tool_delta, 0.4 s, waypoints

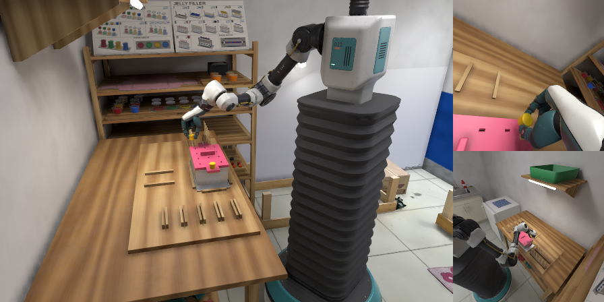R -157 471 1269, -1 100 0, -97 -1 22, 7, tips 15 31 124, 16 61 125, 7 45 63, -10 42 56, -22 42 51. Base. Camera 630, -1 39 92, 100 2 0

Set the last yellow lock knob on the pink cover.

R452468504501500510493t503515496i502487495m500500500r500501499l500500500 B500500500
